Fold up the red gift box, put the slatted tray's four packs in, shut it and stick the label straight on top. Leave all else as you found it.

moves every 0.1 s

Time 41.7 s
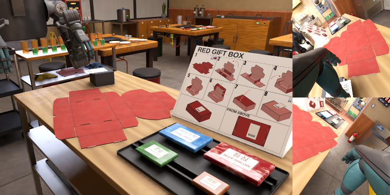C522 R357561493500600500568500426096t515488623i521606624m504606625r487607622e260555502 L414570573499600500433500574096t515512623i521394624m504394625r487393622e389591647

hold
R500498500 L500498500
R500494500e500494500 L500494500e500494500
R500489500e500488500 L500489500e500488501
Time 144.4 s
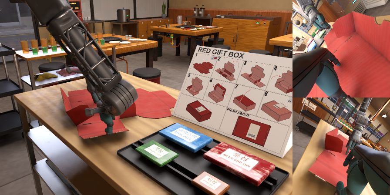C522 R465598435490596525464473589027t514518606i516577608m506543575r490541566e432489409 L445605495517598504459503591067t517510623i516402626m506456574r490460566e397543600

R501531496497500499500t501499501
R498514503
R495503508t502499500
R493497514
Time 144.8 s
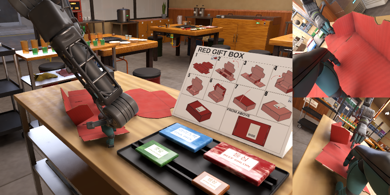C522 R466609434491597523464476590028t515517607i516577608m506543575r490541566e432496412 L445605495517598504459503591066t517510623i516401625m506456574r490460566e397543600

R493483516502500501500 Li503506501
R494468515503500501500
R493462517501500500500 Li503506502
R491462522498500499500 Li503507502
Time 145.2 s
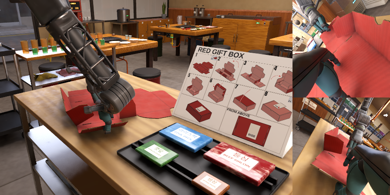C522 R463599440491597524464474590028t516517607i516577608m506543575r490541566e432483407 L445605495517598504459503591067t517510623i516401625m506456574r490460566e397543600

R489466526497500499500 Li503507502
R488469530496500499500t499500500
R486473534496500499500
R485477536497500499500
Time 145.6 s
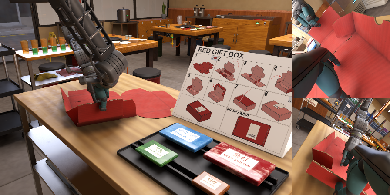C522 R459585451492598518464480591029t516516607i516577608m506543575r490541566e434464406 L445605495517598504459503591067t517511623i516402626m506456574r490460566e397543600

R485483538499500499500
R485488538
R485492537500500500500
R488496530
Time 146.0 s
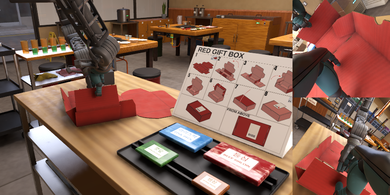C522 R452578468494599516463483592029t516516607i516577608m506543575r490541566e435459406 L445605495517598504459503591067t517511623i516402626m506456574r490460566e397543600

R499499501
R511501470t500501500
R517506454 Li502506501
R517512455
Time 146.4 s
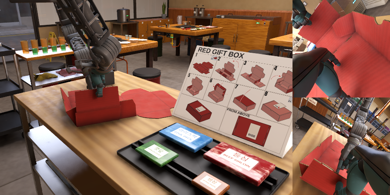C522 R455579460494599516463483591028t516517607i516577608m506543575r490541566e434458406 L445605495517598504459503591067t517511623i516402626m506456574r490460566e397543600

R516518457
R515518459499500500500
R513495470496500499500
R512470482493500497500 Li503507502
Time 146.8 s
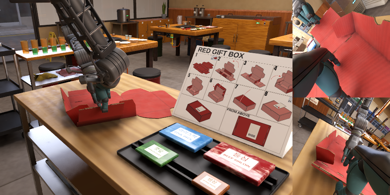C522 R462583444494599515463484592028t516517607i516577608m506543575r490541566e434462406 L445605495517598504459503591067t516510623i515401625m506456574r490460566e397543599

R507472492
R501490498
hold
hold
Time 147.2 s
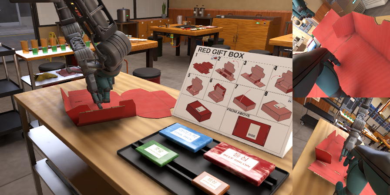C522 R464575442496599510463489592028t516517607i516577608m506543575r490541566e434454407 L445605495517598504459503591067t516510623i515402626m506456574r490460566e397543600

hold
hold
hold
hold
hold
hold
hold
hold
hold
hold
hold
hold
hold
Li503506501
hold
hold
hold
Li503507502
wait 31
Li502507502
hold
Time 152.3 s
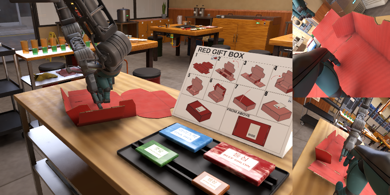C522 R464575442496599510463489592028t516517607i516577608m506543575r490541566e434454407 L445605495517598504459503591067t516510623i515402626m506456574r490460566e397543600

hold
hold
Li503506501
Li503505501
Li503504501
hold
hold
hold
hold
hold
Li503504501
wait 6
Li503505501
hold
hold
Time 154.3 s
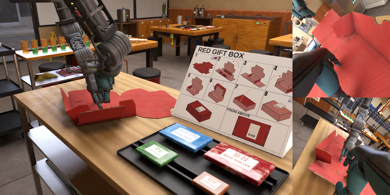C522 R464575442496599510463489592028t516517607i516577608m506543575r490541566e434454407 L445605495517598504459503591067t516510623i515401625m506456574r490460566e397543599

hold
Li503506502
Li503507502
hold
Li503507502
hold
hold
hold
hold
Li503506501
Li503505501
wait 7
Li503506502
hold
hold
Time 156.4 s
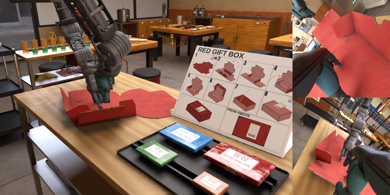C522 R464575442496599510463489592028t516517607i516577608m506543575r490541566e434454407 L445605495517598504459503591066t516510623i515402626m506456574r490460566e397543599

hold
Li503505501
Li503504501
Li503503501
Li503503501
hold
Li503502500
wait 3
Li502504501
Li502505502
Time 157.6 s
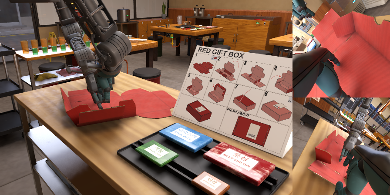C522 R464575442496599510463489592028t516517607i516577608m506543575r490541566e434454407 L445605495517598505459503591067t516510623i515401625m506456574r490460566e397543599

hold
Li503506502
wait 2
Rt500499500i500500501
Rt501497505i500504507m500501506 Li503505501
Rt502489514i502514515m499505524
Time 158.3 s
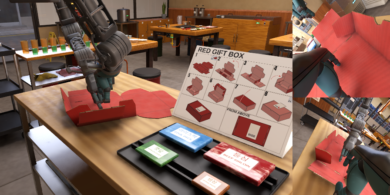C522 R464575442496599510463489592029t516517607i516578609m506543575r490541566e434454407 L445605495517598504459503591066t516510623i515401626m506456574r490460566e397543599

Rt500480516i503523515m499529544
Rt497477510i506519508m500552541
Rt500483503i506512501m501551523
Rt500492500m501535506
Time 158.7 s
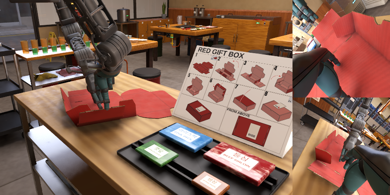C522 R464575442496599510463489592090t515492624i521604625m505590625r490541566e434454407 L445605495517598504459503591067t516510623i515401625m506456574r490460566e397543599

Rt500496499i502502500m501517500 Li503506502
hold
Li503507502
hold
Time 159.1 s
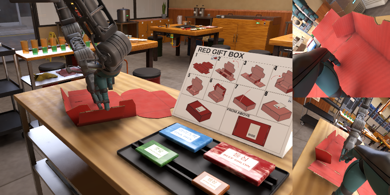C522 R464575442496599510463489592096t515488623i523606624m506607625r490541566e434454407 L445605495517598504459503591066t516510623i515402626m506456574r490460566e397543599

Li503506501
hold
Li503505501
hold
Li503506502
hold
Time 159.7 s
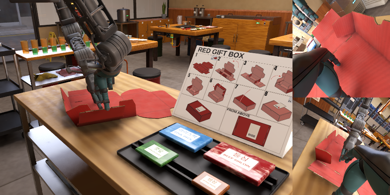C522 R464575442496599510463489592096t515488623i523606624m506607625r490541566e434454407 L445605495517598504459503591066t516510623i515401626m506456574r490460566e397543599

hold
hold
R499500500 Lt500486502i500513499
R499500502499500500500 L497512507t499482495i500512496
R496498514498501497500 L497503509502499501500t499481494i500512495
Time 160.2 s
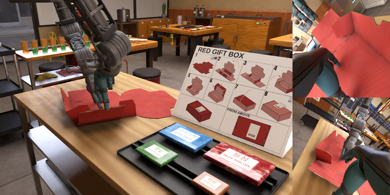C522 R464575442497600509463490592096t515488623i523606624m506607625r490541566e434453407 L445605496517598505459502591055t514501621i514407623m506456574r490460566e397543600

R494495529497502493500 L498490511501497501500t501482491i502518484
R491495538496503491500 L494473512501494502500t500491491i501514486
R490497541497503492500e493493499 L488459514501491505500t500494491i500503492
R488502543499503492500e493504497 L482455517502489507500t500497495i500498500
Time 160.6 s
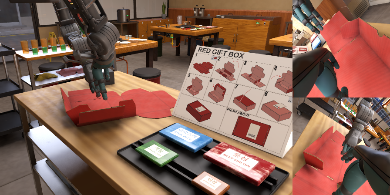C522 R460574458509600504466499594096t515488623i523606624m506607625r490541566e433448407 L441593501511599508450498587033t515487610i516421609m506456574r490460566e394544604

R487506546502504493500 L478457519503488508500t501490496i501506499m500500498r500500498
R486509546503505493500 L473468520502485507500t501497498i501503498m500501500r500500499
R486511544503504494500 L468481519501483506500t500494499i500505498m500500499r500500499
R487514537502503495500 L468494516501484505500t500502499i500498499m500500501r500500501
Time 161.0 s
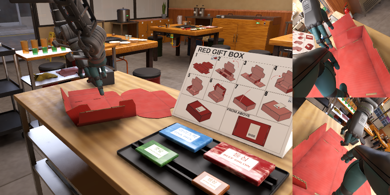C522 R455578477518598507472499596096t515488623i523606624m506607625r490541566e433455406 L429581510498599511433491574025t516481607i516426608m506457573r490460565e384545607

R491516529502503496500 L472501513501487504500
R494519523502502497500 L475504511501488503500
R495528517501501498500 L470506512500485503500
R496538510 L465507514500483504500
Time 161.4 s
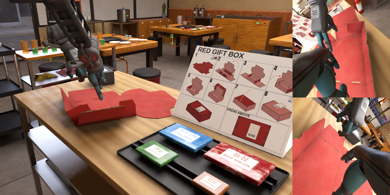C522 R453585485522597508475498597096t515488623i523606624m506607625r490541566e433468406 L419583514492599510422487561028t516483607i516423607m506456574r490460566e371545609

R498543504500501499500e479551501 L464508514499482502500
R500543500e477547504 L468509510498481499500e468494509
R499536498e482536505 L473511506498482495500
R500526500 L478512502498483493500
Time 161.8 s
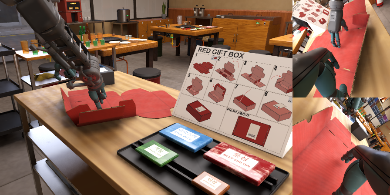C522 R452604486523597508476498597096t515488623i523606624m506607625r490541566e425488407 L404587519491600505407490535028t516483607i516423607m506456574r490460566e357543613

R500519499 L482512499497484491500
R500516499 L483513497497484490500
R500513499 L484513497497484489500
Ri501500500 L485512499498485489500
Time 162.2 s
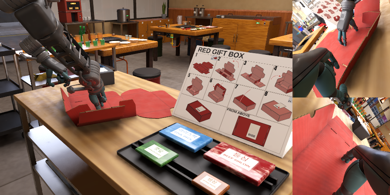C522 R452606486523597508476497597096t514487622i522606624m506607625r490541566e423492408 L398592517505600500401505512028t516483607i516423607m506456574r490460566e348540611

Rt501502501m501500501 L490507500499490493500
Ri502500500
hold
Rt502502501 L500500503500500500500
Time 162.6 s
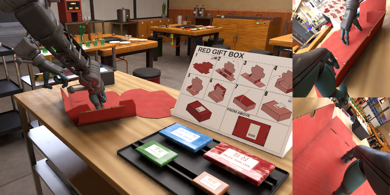C522 R452606486522597509476497597096t514487623i523606624m506606625r490541566e423492408 L396593517509600499401509506028t516483607i516423607m506456574r490460566e346539609

Ri502500500m501500501
hold
Rt502503501i502500500
hold
Ri502499500
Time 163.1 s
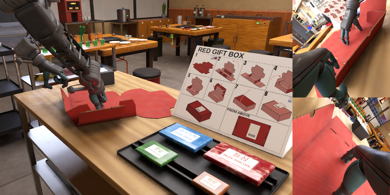C522 R452606486523597509476497597096t515486623i523606624m507606625r490541566e423492408 L396594517509600499401509506028t516483607i516423607m506456574r490460566e346539609

L499500504
Rt502504501 L499500505
Ri503499500m500500501
Rt502505502i502498501
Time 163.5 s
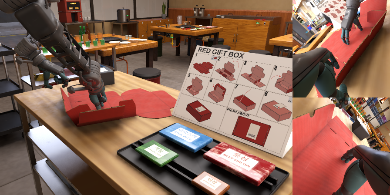C522 R452606487523597509476497597096t515486622i524606624m507606625r490541566e423492408 L396594517509600499401509506028t516483607i516423607m506456574r490460566e346539610

Ri502496501
Ri502495501
Rt501506502i502494502 L501502503
Ri501490503 L511513508
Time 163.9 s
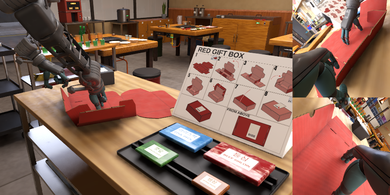C522 R452606487523597509476496597096t515486622i524606624m507606625r490541566e422492408 L396594517509600499401509506028t516483607i516423607m506456574r490460566e346539610

Ri501488504 L523522513
R500513498t502507502i502489503 L531515516500501502500e518506509
Ri501489503m499501501 L534501514501504505500e520506509
Ri501488503m499502501 L536494507502508509500e523507504
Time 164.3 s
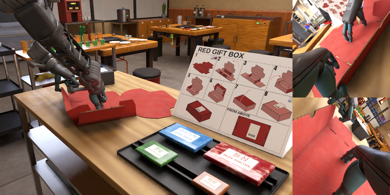C522 R452606487522597510476496597096t515485622i523605625m507605626r490541566e422492408 L406600522507600499400507507028t516483607i516423607m506456574r490460566e353541613

Rt502509503 L536493498502512512500e528508496
Rt502510503i502488503m499503500 L533494489502514512500e532508488
Ri502487503 L528495482502516511500
Rt502511503m499504500 L520498477503517509500
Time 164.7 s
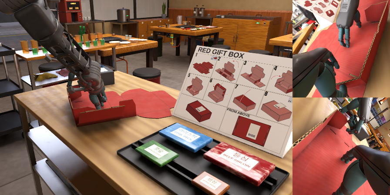C522 R452606487522597510476496597096t515485622i523604625m506606626r490541566e422492408 L420598519492600503404491525029t516484607i516423607m506456574r490460566e365545609

Rm500501500 L515500475503517508500
Rt502512503m501499499 L508502474502517506500
L503504474502518504500
Rt502511503 L498508475501519503500
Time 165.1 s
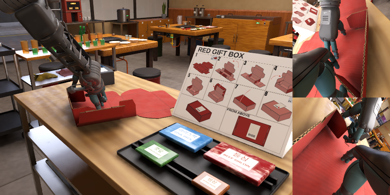C522 R452606487522597509476496597096t515485622i524605624m506607625r490541566e423492408 L425598508484598509414481548029t516483607i516423607m506456574r490460566e377545599

Rt502509502 L495510475501519502500
Rt502508502 L492512478500519500500e518499490
L490514479498519499500e521498495
L490516483497518498500e519498499
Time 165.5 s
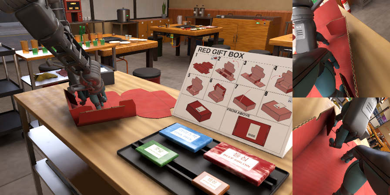C522 R452606487522597509476497597096t515486622i524606624m506607625r490541566e423492408 L422603496487598515434481573028t516483607i516423607m506456574r490460566e385545595

Rt502507501 L489515485495516497500t501500500
L491510492496510498500
Rt502506501 L495502500498504499500
L498486511494504497500t503500500
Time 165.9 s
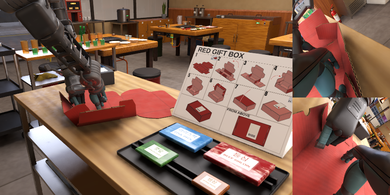C522 R452606487522597508476497597096t515486622i524606624m506607625r490541566e423492408 L420606491493599512446486583028t514483606i516423607m506456574r490460566e388544595

L499471521489507494500
Rm500499501 L496465531488509494500t502500500
L489465533490510495500
L482467532493509497500t499500500
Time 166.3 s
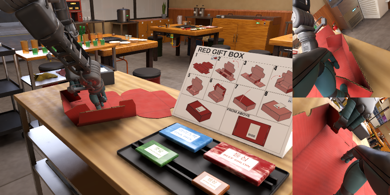C522 R452606486522597508476497597096t515486622i524606624m506607625r490541566e423492408 L419595500501600498455502589028t517483607i516423607m506456574r490460566e387544615

L482470531496507498500e498492541
L499480535e505489538
L521492541
L534498543500500501500
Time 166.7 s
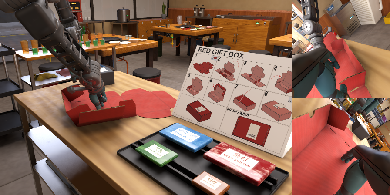C522 R452606487522597509476497597096t515486622i524606624m506606625r490541566e423492408 L418584515504600492463509592028t516483606i516423607m506456574r490460566e388540631

L535500542
L535505540499500500500
L535511537
L535517534498499499500
